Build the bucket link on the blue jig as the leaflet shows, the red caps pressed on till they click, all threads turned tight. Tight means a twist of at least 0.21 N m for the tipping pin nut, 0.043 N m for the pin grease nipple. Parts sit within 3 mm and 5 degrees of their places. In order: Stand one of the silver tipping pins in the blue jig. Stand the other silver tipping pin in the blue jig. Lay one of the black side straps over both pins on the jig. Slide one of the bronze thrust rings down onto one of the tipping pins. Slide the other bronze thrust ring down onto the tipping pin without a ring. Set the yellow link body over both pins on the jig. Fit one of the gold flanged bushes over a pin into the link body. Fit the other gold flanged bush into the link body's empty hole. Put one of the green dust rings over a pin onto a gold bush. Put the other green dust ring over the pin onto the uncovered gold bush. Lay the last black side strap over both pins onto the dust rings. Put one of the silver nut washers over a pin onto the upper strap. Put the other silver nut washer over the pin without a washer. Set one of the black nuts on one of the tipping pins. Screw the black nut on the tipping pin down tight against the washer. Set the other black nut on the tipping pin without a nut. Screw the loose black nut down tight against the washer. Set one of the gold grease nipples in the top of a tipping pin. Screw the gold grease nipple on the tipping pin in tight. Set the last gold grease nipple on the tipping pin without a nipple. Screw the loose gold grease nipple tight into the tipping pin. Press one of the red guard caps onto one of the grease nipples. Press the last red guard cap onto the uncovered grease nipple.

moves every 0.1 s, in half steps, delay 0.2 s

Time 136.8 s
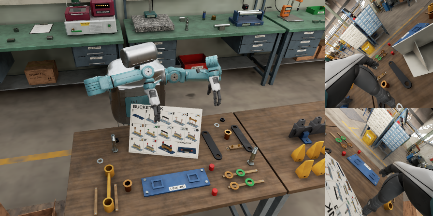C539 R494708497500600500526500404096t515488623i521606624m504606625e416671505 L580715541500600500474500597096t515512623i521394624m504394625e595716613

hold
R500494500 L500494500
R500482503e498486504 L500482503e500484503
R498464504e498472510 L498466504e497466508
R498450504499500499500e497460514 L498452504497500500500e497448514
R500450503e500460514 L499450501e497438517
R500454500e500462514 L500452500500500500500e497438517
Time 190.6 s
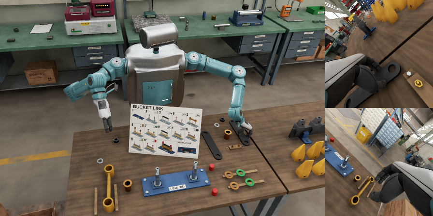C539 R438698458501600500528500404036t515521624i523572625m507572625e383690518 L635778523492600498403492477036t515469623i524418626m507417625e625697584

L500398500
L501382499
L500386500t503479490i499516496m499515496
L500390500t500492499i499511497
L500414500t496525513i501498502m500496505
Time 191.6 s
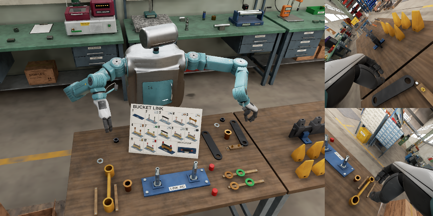C539 R438698458501600500528500404036t515521624i523572625m507572625e383690518 L635741523493600498403493477010t515460624i524434626m506436626e627687590

L500500500t500503500m500503500
L501510504500502500500t500513500i500497500m500496500
L501522510t500519500i500490500m500489500
L500520511500502497500t500521500i500484500m500484500
Lt500520500i500482500m500482500
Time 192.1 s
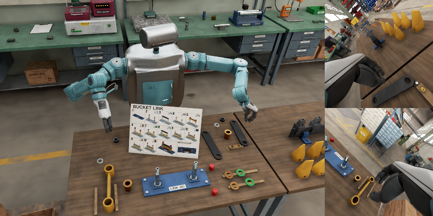C539 R438698458501600500528500404036t515521624i523572625m507572625e383690518 L635743524493600498403493478011t515465625i524438626m506438625e627687591

Lt500519500i500482500m500482500
hold
hold
hold
hold
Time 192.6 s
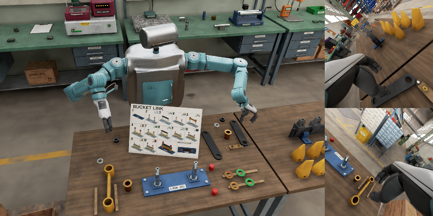C539 R438698458501600500528500404036t515521624i523572625m507572625e383690518 L635745525494600498402494479063t515492625i524414626m506414626e627687592

Le499514501
Le497524500
L500502500e497526503
Le497522500
Le497522503
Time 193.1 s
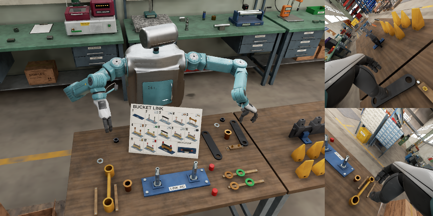C539 R438698458501600500528500404036t515521624i523572625m507572625e383690518 L635744525494600498402494479065t515494625i524413626m506413626e627691592

Le496526501
Le494530500
Le493534498
Le492536500
Le490538498
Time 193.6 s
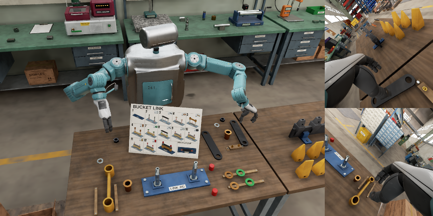C539 R438698458501600500528500404036t515521624i523572625m507572625e383690518 L635744525494600498402494479065t515494625i524413626m506413626e626698592

hold
hold
L500500500
hold
hold
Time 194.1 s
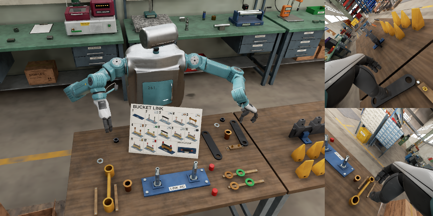C539 R438698458501600500528500404036t515521624i523572625m507572625e383690518 L635744525494600498402494479065t515494625i524413626m506413626e624703592

L501532516501504499500
L501562530502508496500
L502580540500508494500
L501580538500508494500
L502572534502508496500
L501558527502508496500
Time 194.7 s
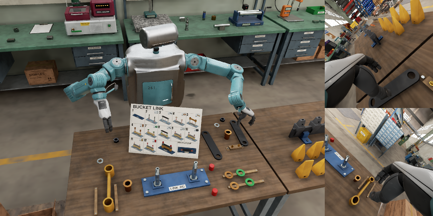C539 R439698458501600500528500404036t515521624i523572625m507572625e383690518 L636759532498600499401498484065t515494625i524413626m506413626e625701600

L501540521
L500526514500504497500
L501512507
L500504503500500500500
L500500500
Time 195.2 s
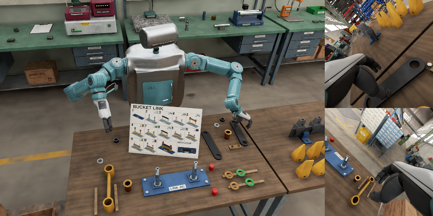C539 R438698458501600500528500404036t515521624i523572625m507572625e383690518 L636769537500600500401500489065t515494625i524413626m506413626e625701603

hold
hold
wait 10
L493514498
L489528497
L487540498
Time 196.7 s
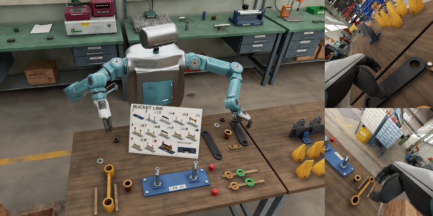C539 R438698458501600500528500404036t515521624i523572625m507572625e383690518 L636769537500600500401500488065t515494625i524413626m506413626e625702603

L490544498
L494536500
L499524499
L500512500
Lm500499500
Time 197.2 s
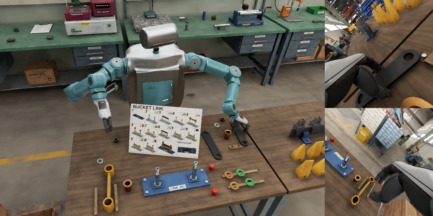C539 R438698458501600500528500404036t515521624i523572625m507572625e383690518 L634779537500600500401500488065t515494625i524413626m506413626e623708602

Lt500497500i500503500m500505500
hold
hold
Li500503500m500505500
Li500503500m500505500
Lt500501500i500504500m500505500
